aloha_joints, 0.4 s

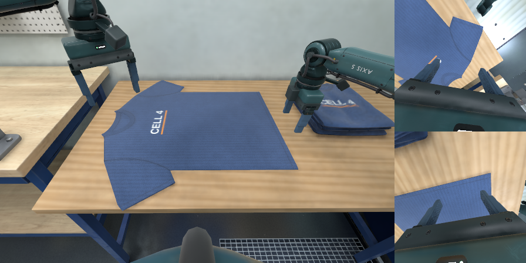R joints 94 40 -97 65 -86 87 -66, 581 -311 922, 0 0 -100, -100 1 0, 91. L joints 117 38 -102 89 -69 96 -96, 486 191 1074, -1 0 -100, -57 82 0, 92. Torso joints 355. Base. Head 0 42. Camera 113 0 1290, 74 0 -67, 0 -100 0
[2.044, 0.667, -1.773, 1.550, -1.201, 1.679, -1.672, 0.84, 1.632, 0.704, -1.685, 1.128, -1.499, 1.522, -1.146, 0.83, 0.355, 0.000, 0.000, 0.000, -0.001, 0.735]

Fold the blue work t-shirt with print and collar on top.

[1.970, 0.713, -1.874, 1.514, -1.270, 1.556, -1.514, 0.77, 1.602, 0.702, -1.691, 1.125, -1.509, 1.491, -1.146, 0.77, 0.355, 0.000, 0.000, 0.000, -0.001, 0.734]
